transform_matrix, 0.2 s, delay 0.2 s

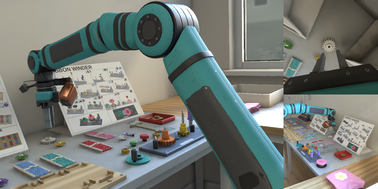R 937 70 71, 0 -1 -100, 77 -64 1, 35. Camera -60 538 311, 72 -68 -15, -69 -72 -6
matrix: 0.637 0.771 0.000 0.937 0.771 -0.637 -0.009 0.070 -0.007 0.005 -1.000 0.071; gripper: 0.035

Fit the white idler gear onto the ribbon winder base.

matrix: 0.648 0.762 0.000 0.940 0.762 -0.648 -0.004 0.081 -0.003 0.003 -1.000 0.056
